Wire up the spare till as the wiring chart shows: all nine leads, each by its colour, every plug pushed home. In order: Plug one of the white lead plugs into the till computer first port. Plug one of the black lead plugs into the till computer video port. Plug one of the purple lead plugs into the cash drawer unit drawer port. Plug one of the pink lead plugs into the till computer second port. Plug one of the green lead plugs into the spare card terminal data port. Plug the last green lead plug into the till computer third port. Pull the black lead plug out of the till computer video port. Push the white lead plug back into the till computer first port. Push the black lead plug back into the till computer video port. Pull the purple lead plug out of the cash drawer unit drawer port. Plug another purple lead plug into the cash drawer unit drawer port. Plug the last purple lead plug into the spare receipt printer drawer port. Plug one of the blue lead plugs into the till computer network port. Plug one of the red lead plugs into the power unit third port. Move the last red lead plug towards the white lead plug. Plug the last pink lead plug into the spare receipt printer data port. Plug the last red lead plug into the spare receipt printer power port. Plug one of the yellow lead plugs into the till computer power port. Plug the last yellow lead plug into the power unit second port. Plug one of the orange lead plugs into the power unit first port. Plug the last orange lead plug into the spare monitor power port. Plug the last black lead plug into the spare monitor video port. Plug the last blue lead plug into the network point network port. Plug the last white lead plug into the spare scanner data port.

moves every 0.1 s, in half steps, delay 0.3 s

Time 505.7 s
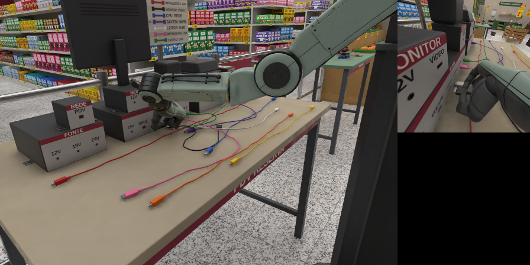C522 R464586477465587535570499571005t522538628i525572631m508554576r486551567e543526401

hold
hold
hold
R509490482500494500500
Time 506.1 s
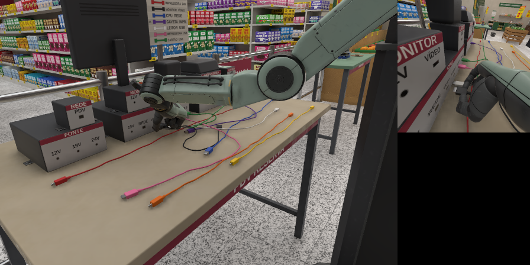C522 R465586477466587536570498571005t522538628i525572631m508554576r486551567e545527400

R517482463500488500500
R522482454500486500500
R518484445499478498500
R508490434499468498500
R499498429499464498500
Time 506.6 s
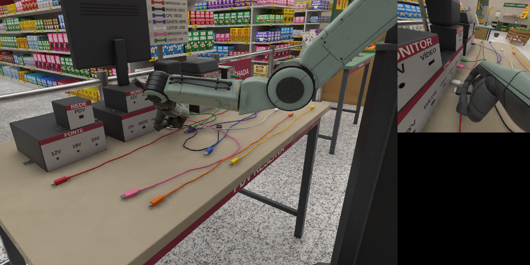C522 R467584472463587534566499575005t522538628i525572631m508554576r486551567e550533397

R496504428499464498500
R492512433499468498500
R491520440499470498500
R491528453497480499500
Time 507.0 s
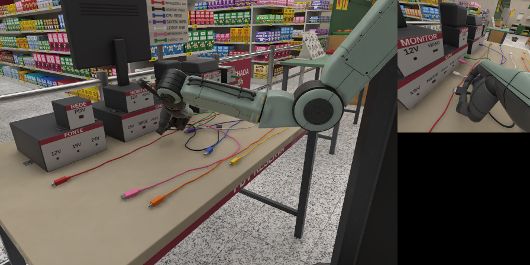C522 R468582457458588523546498589005t522538628i525572631m508554576r486551567e562543389

R492532466
R494530478
R497528490
R500516496
